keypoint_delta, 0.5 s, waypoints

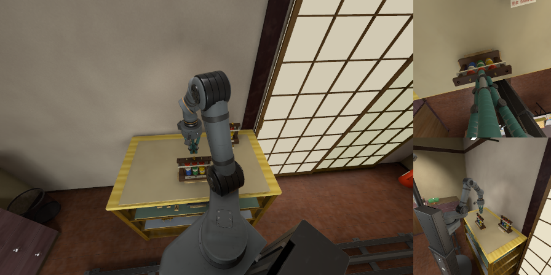R -72 637 546, 0 100 1, 82 -1 58, 15. Base. Camera 866, 0 70 71, 100 0 0

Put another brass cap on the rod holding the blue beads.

R459516475514500506490500490 B500500500
